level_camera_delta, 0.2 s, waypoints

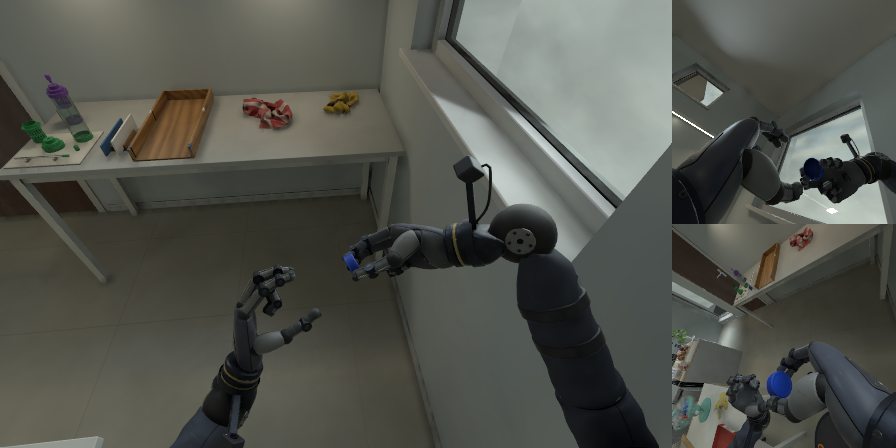R 31 399 297, -87 33 -36, -17 47 86, 33, tips 16 22 125, 24 71 125, 6 70 125, -10 43 56, -22 42 51. L -55 429 263, 85 -30 44, 47 81 -35, 62, tips 16 -8 124, 24 -85 126, 7 -86 125, -10 -40 66, -22 -39 60. Base. Head 8 46. Camera 1623, 0 72 69, 100 0 0

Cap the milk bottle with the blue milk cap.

R500500500500500500485t503529491i498483495m500486495r500499500l500500500 L500500500500500500501t500500500i500500500m500500500r500500500l500500499 B500500515 E501501
